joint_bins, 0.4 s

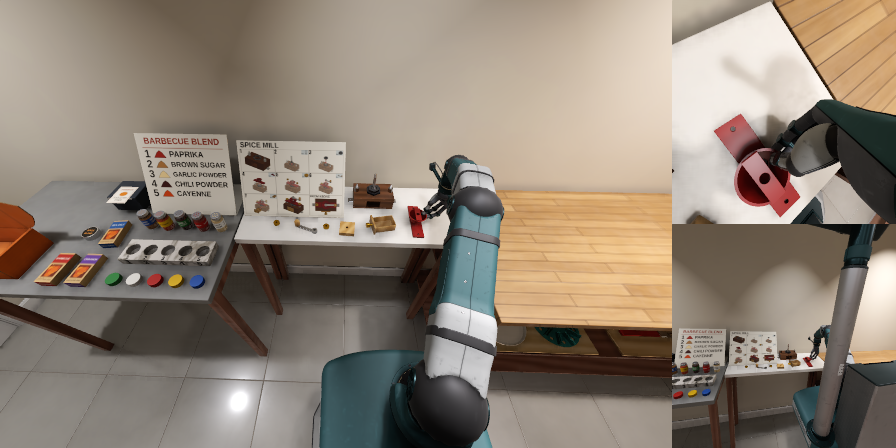R joints 20 64 51 65 60, 687 -190 42, -11 59 -80, 13 -79 -60, 0, tips 16 40 124, 21 52 125, 4 53 124. Torso joints 658. Base. Head 0 49. Camera 18 173 747, 66 0 -75, 0 -100 0

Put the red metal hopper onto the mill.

122 106 132 144 166 0 128 128 128 128 128 128 128 128 128 128 128 128 128 128 128
